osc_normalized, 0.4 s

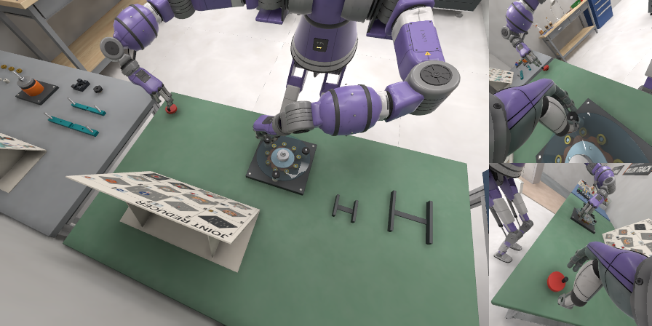R 417 -524 72, 0 0 -100, 17 98 0, 59, tips 15 10 124, 24 84 125, 7 83 126, -10 40 66. L 455 -72 61, 0 0 -100, 30 95 0, 16, tips 15 -30 124, 24 -61 125, 6 -62 125, -10 -43 56. Base. Camera 877 59 696, -42 -24 -88, -36 93 -8

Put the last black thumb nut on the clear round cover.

[0.000, 0.000, 0.000, 0.000, 0.000, 0.000, -0.23, 0.000, 0.000, 0.000, 0.000, 0.000, 0.000, 0.000, 0.000, 0.000, 0.000, 0.000, 0.000, -0.008, -0.002, 0.003, -0.008, 0.006, -0.032, 0.96, -0.005, 0.035, 0.012, 0.006, -0.012, 0.002, 0.004, -0.020, 0.009, 0.000, 0.000, 0.000, 0.000, 0.000, 0.000]
